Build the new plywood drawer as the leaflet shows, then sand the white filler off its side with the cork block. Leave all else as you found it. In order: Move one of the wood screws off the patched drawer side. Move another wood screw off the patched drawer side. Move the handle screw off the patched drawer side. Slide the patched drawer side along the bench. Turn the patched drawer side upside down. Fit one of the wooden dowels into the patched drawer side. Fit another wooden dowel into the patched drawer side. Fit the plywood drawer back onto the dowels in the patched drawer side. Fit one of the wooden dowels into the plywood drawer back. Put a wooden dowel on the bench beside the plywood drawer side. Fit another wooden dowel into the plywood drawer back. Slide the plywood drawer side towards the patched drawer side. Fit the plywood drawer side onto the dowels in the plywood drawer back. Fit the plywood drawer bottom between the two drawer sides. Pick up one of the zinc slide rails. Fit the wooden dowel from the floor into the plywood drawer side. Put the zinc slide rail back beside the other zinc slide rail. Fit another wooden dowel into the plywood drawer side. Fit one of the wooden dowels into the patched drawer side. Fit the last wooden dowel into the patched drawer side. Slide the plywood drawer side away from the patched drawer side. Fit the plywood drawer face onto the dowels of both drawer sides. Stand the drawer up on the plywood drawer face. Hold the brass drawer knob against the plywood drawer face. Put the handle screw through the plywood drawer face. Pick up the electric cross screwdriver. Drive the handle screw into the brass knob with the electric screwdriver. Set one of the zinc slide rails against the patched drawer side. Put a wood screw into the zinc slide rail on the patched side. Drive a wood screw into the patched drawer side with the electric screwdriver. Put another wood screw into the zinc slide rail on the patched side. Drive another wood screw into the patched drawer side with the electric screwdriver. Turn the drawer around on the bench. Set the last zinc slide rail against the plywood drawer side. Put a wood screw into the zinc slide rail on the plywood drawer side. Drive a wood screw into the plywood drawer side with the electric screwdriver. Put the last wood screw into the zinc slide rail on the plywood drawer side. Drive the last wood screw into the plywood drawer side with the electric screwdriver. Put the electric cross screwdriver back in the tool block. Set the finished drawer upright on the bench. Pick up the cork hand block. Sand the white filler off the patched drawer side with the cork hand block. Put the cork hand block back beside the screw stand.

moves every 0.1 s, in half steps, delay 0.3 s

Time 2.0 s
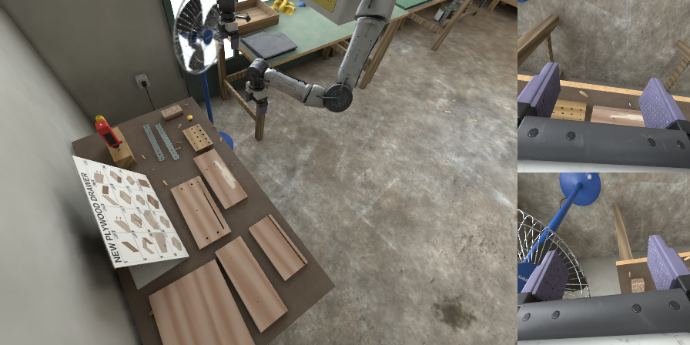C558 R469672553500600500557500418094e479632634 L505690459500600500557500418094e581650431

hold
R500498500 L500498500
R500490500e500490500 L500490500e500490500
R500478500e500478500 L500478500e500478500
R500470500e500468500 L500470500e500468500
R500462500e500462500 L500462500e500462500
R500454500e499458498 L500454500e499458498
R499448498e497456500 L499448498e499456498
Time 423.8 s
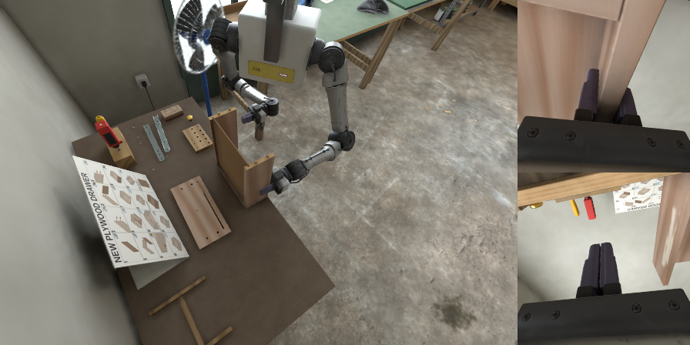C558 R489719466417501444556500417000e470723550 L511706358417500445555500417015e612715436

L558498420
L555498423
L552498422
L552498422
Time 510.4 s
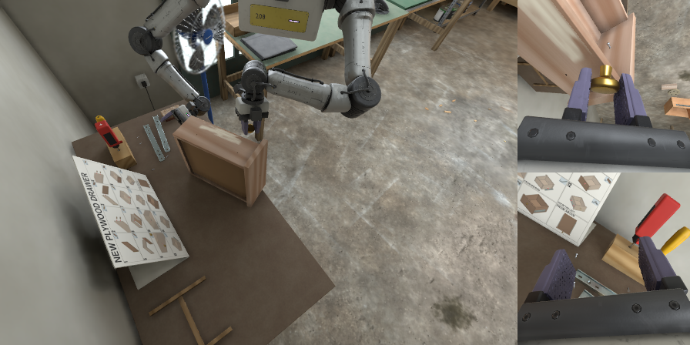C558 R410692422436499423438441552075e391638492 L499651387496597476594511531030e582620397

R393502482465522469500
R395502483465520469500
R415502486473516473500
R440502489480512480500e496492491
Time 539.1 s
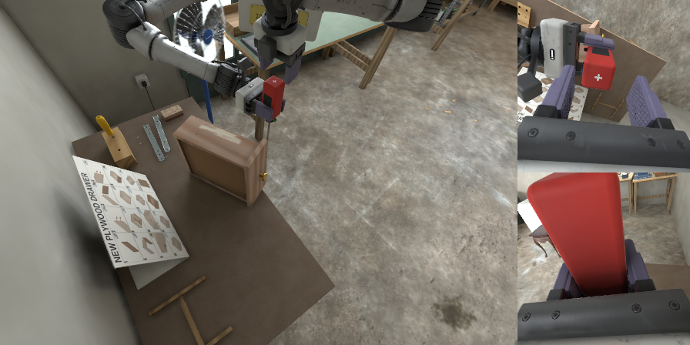C558 R518612371576500435435499424042e410591430 L515585375512598513576500435063e586554395

L493510498
L489520495e491496502
L488530497497500500500e492490503
L492536499e497500500
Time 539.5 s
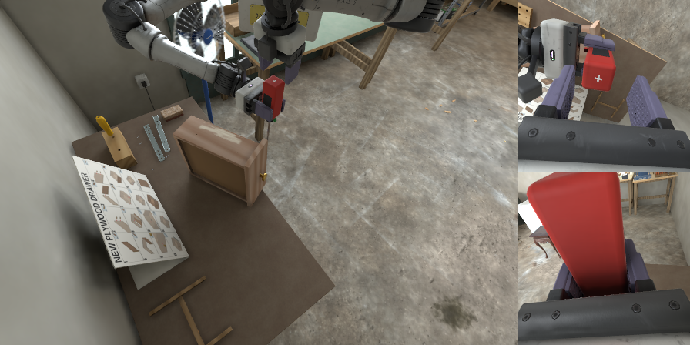C558 R518612371576500435435499424042e409591430 L515585375511598513576500435063e586554395

L498538501e504514495
L502540503e508518494
L506538505
L505536504
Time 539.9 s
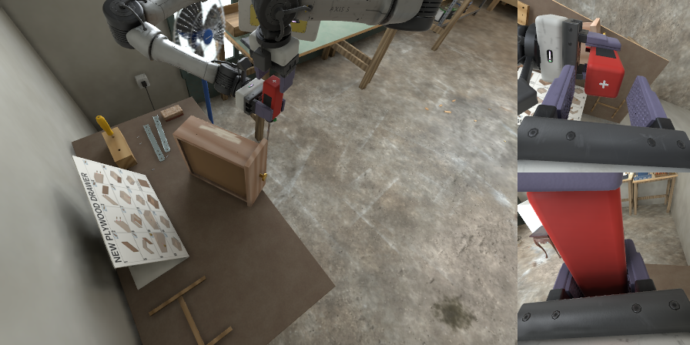C558 R518612371576500435435500424042e409591430 L513592374512599512576499435063e585554395

L502522503
hold
hold
L502498499500500500460
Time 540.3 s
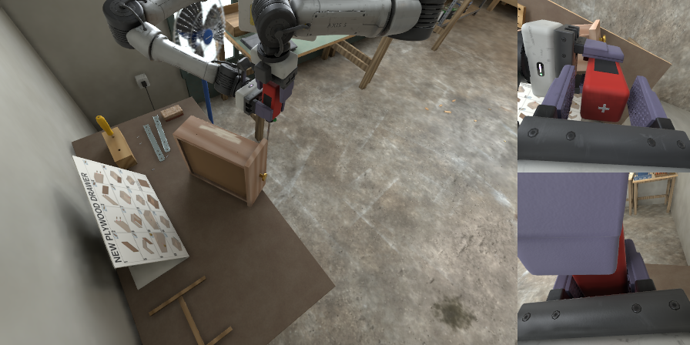C558 R518612371576500435435500424042e409591430 L514600375512599512576499435063e587558394

L500500500500500500460
L500500500500500500460
hold
L499500498500500500460
L499500498500500500460
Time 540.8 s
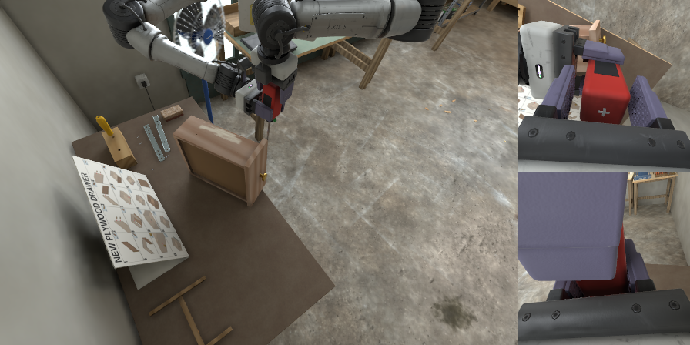C558 R518612371576500435435500424042e409591430 L514600375512599512576499435059e587558394

L500500500500500500490
L500500500500500500490
L500500500500500500490
hold
hold
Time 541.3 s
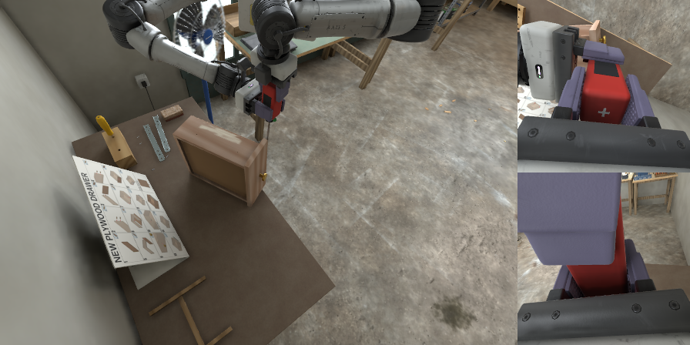C558 R518612371576500435435500424042e409591430 L514600375512599512576499435042e587558394

hold
hold
R500500500500500500520
hold
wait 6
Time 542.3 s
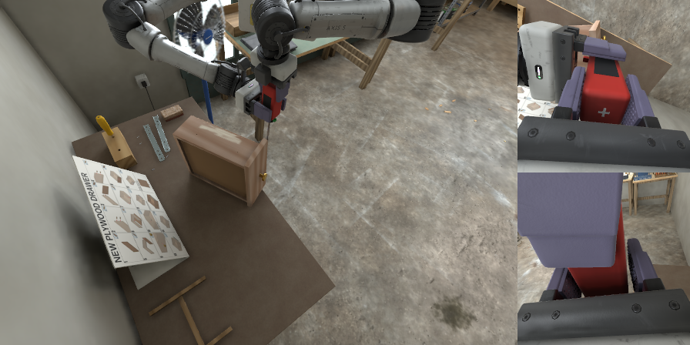C558 R518612371576499435435500424057e409591430 L514601375512599512576499435042e587559394

R489500508
R467500526
R452500540
R446500545
R460500534
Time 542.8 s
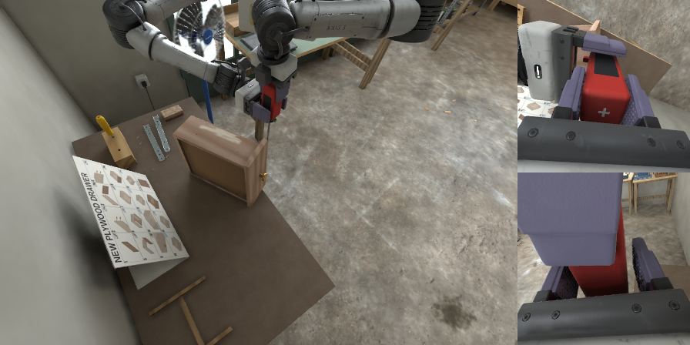C558 R517612372576499435435500424062e409591431 L514601375512599512576499435042e587559394

R482500516
hold
hold
hold
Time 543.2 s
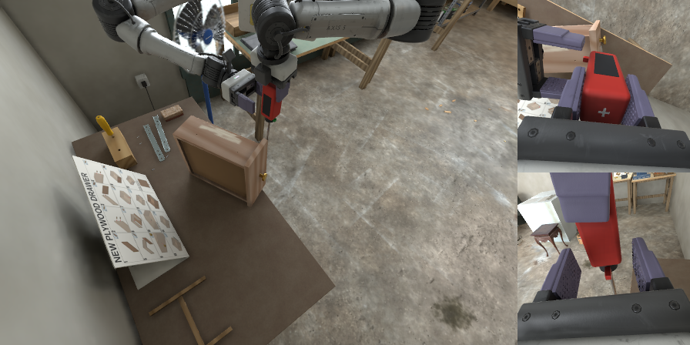C558 R507612380576500435435500424062e399591440 L514601375512599512576499435042e587559394

B500500495
B500500481
B500500463
B500500448
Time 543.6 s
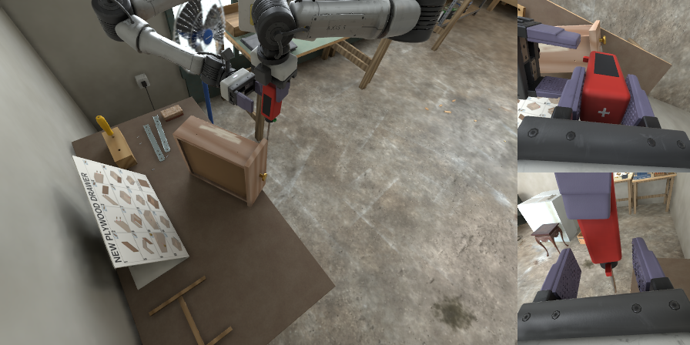C558 R507612380576500435435500424062e398591440 L514601375512599512576499435042e587559394

B500500440
B500500441
R500500500 B500500449
B500500463
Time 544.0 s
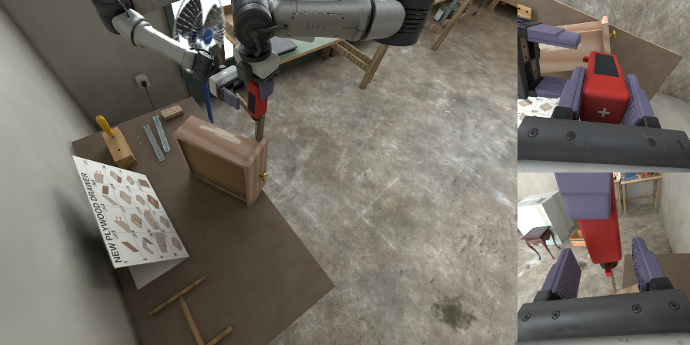C558 R495612383569499428428500431062e393591453 L502601377513599511570499428042e576559388

B500500481
hold
hold
hold
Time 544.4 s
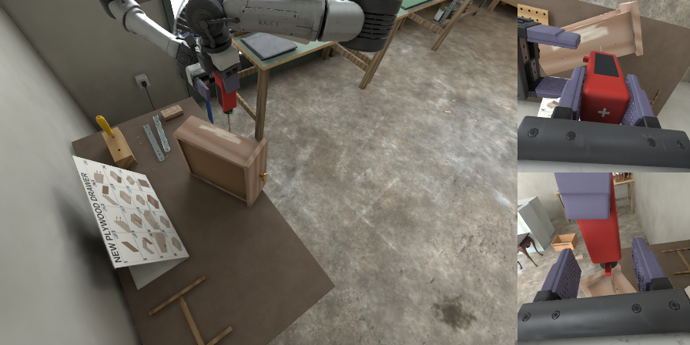C558 R477612389558500418418500442062e386591474 L483601382515599509558499418042e557559382

hold
R486516508511508492483 L500500500
R467536516521516482500
R449558528534526472500
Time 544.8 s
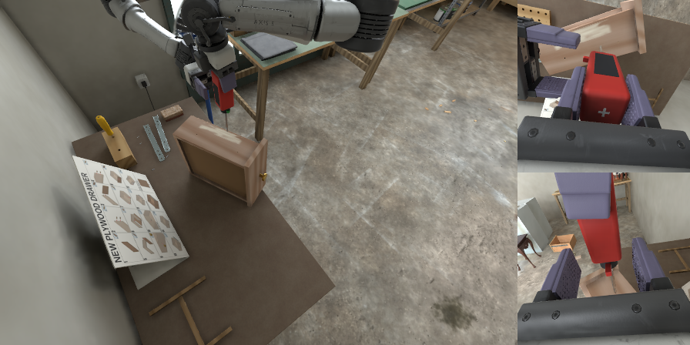C558 R476612389557499418418500443062e386591475 L482601382514599509557499418042e557559382

R436574535544534465500
R431580538548540460500
R430582539546542458500
R431582541545542460500e488518544
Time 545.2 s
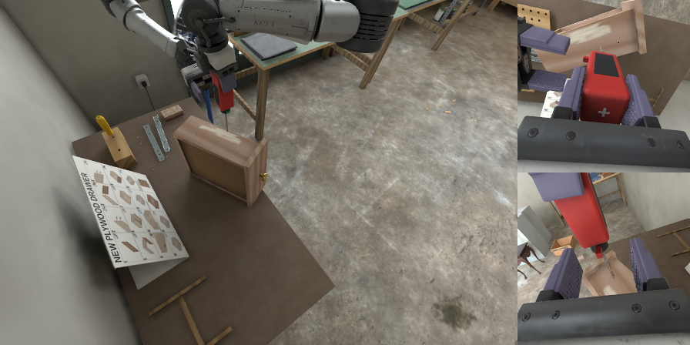C558 R470619392548506413413518453053e384593479 L482601383514599509557499418042e557559382

R431582541545544460500
R431582541543546461500
R432582543542548462500
R430582544539550462500
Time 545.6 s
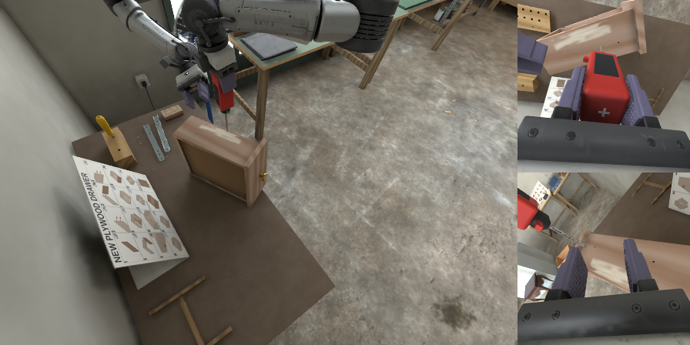C558 R455636401525526407416554492045e380598490 L482601383514599509557499418042e557559382

R430582544539550462500
R432582545537550463500e494506532
R432580545537552466500
R433580547537554466500
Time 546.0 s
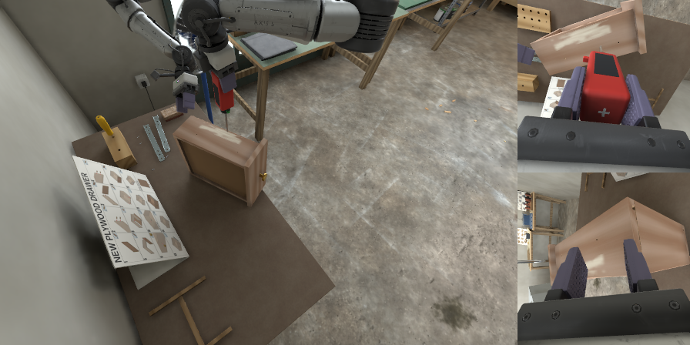C558 R440654410504550414441571538045e379602499 L482601383514599509557499418042e557559382

R436580547535556467500
R434580549534558468500
R434580549532558469500
R436578547533558471500
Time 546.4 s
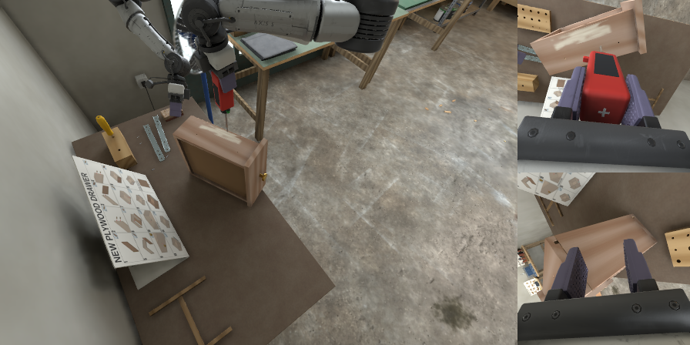C558 R425671420491573432482566573045e378604505 L482601383514599509557499418042e557559382

R436578547533560471500e501506502
R436578547531560472500e503510498
R436578547531562475500e505514496
R438578551531562475500e507520492
